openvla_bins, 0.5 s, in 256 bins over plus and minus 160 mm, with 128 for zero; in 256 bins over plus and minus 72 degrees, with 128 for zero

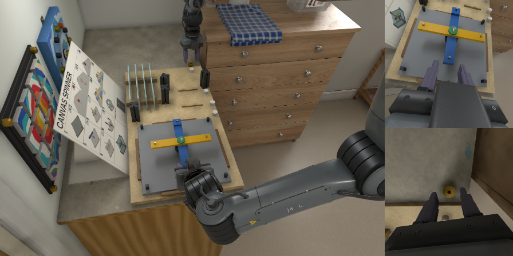R -6 -334 1285, -4 66 75, 94 -24 26, 46. L -11 115 773, -17 -10 98, 98 -12 16, 44. Base. Camera 1572, 4 -67 -74

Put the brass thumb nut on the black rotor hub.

127 139 143 127 128 127 17 124 126 159 127 128 128 119 128 128 128
